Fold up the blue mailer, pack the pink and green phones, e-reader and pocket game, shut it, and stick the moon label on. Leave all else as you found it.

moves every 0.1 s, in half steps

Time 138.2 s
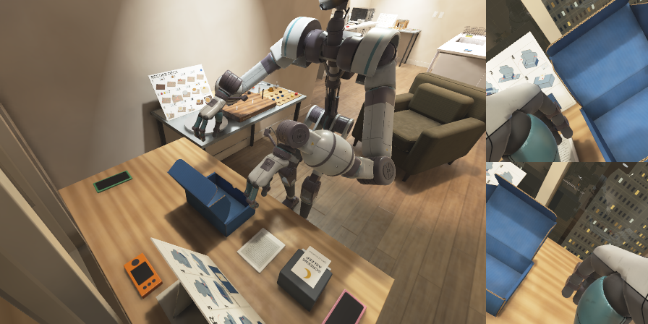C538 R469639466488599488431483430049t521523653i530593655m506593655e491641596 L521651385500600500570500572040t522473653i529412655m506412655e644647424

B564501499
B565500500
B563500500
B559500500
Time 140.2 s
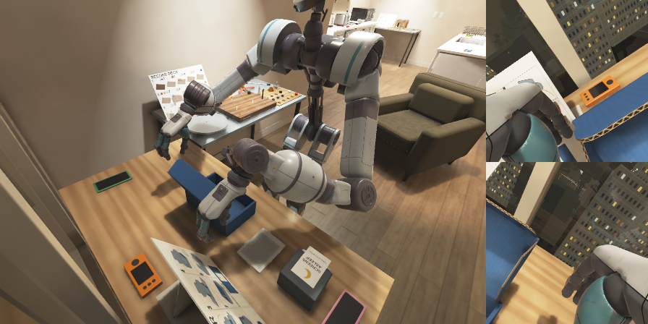C538 R443643437491599491430487430049t521523653i530593655m506593655e459642563 L488646353500600500570500572041t522473653i529411655m506411655e609646389

R582570557516498484500 L451400486t500508500i500492500m500492500
R557562566516498484500 L453406487t500510500i500490500m500490500
R492532568511500488500 L454404485498502499500t500511500i500489500m500489500
R435498562e482456572 L457412485t500511500i500489500m500489500
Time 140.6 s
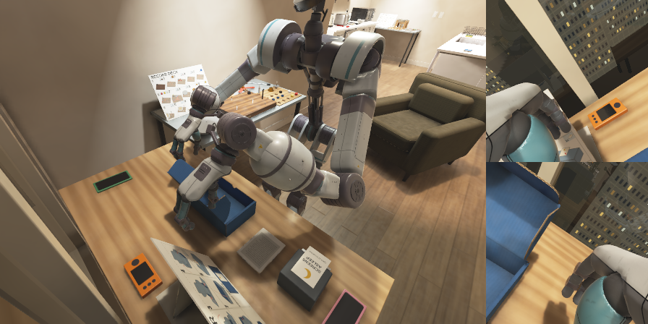C538 R449652451499600499430499429049t521523653i530593655m506593655e464644574 L478625350501600499571500571066t522485653i530399655m506398655e593636383

R437488539e480460550 L470444491t500509500i500491500m500492500
R473494515e492484519 L490482498m500495500
hold
hold
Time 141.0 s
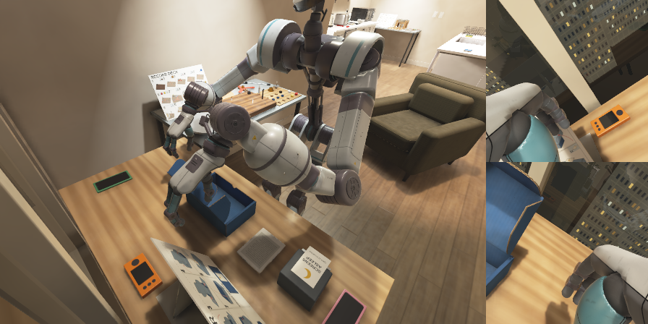C538 R443651454500600500430500428049t521523653i530593655m506593655e461639580 L476621349501600499571500571079t522492653i530392655m506392655e587631381

hold
hold
R496502502 L496500502
L496500502
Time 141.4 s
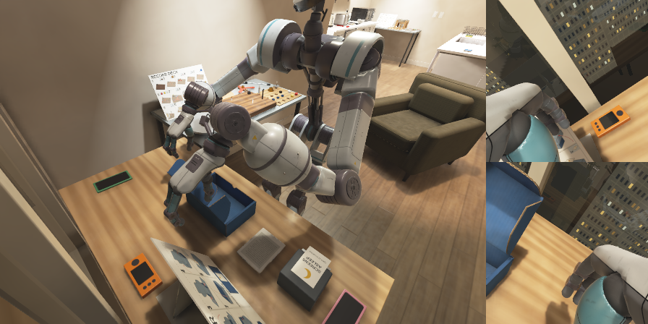C538 R443651454500600500430500429049t521523653i530593655m506593655e461639580 L475621350501600499571500571079t522492653i530392655m506392655e587631381

hold
hold
hold
hold
L497500501
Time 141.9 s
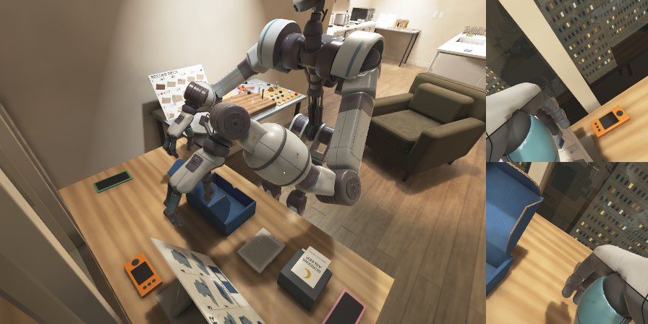C538 R443651454500600500430500429049t521523653i530593655m506593655e461639580 L475621350501600499571500571079t522492653i530392655m506392655e587631382

L492502504e499496497
L482508509500502500500e496492495
L467514516502506501500e492490494
L454522524502508501500e486486495
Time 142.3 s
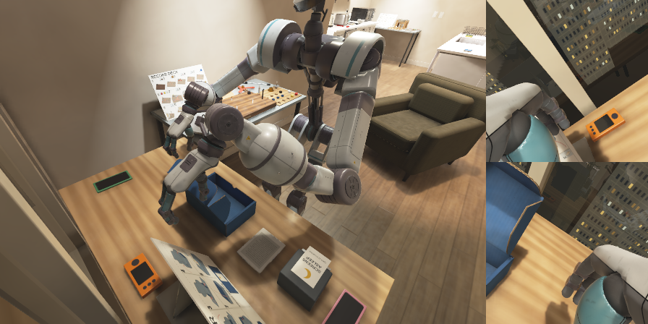C538 R443651454500600500430500429049t521523653i530593655m506593655e461639580 L470623352501600500572500569079t522492653i530392655m506392655e586630381

L443526529502510501500e482482495
L434532535503510499500e477476494
L428544540503510499500e474474492
L424548543503512499500e472470491
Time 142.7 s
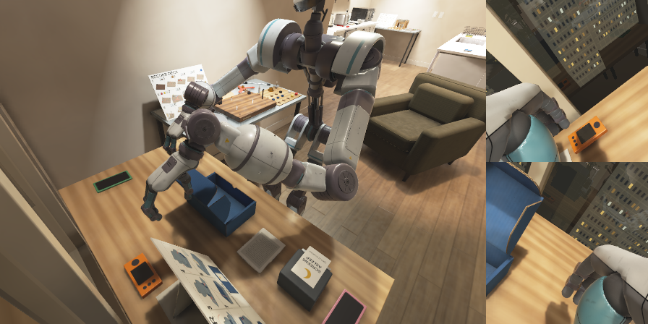C538 R443651454500600500430500429049t521523653i530593655m506593655e461639580 L458629359502600501577498564080t522492653i530392655m506392655e581625379

L426558544504512501500e472468491
L427562542504510501500e472464491
L432570538504508501500e470460491
L437574532506508499500e470458491
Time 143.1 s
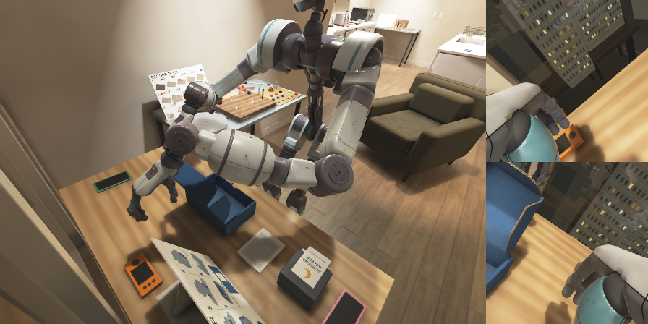C538 R443651454500600500430500429049t521523653i530593655m506593655e461639580 L441644369504600504582494557080t522492653i530392655m506392655e574617378

L445578523e471456490
L454580510503502499500e472454491
R500498500 L465578495503500499500e474452492
L472570481502496501500e477452491
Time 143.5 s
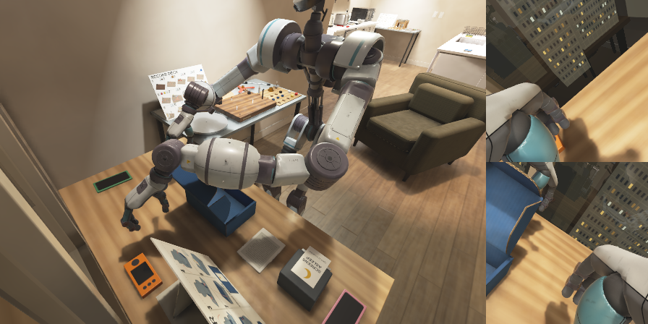C538 R443651454500600500430500429049t521523653i530593655m506593655e461639580 L432661370506600506582492556080t522492653i530392655m506392655e567606376

L481568467500494500500e478454492
L487558455497492501500e478454492
L494546442496492502500e483452493
L499538434496490502500e485454494
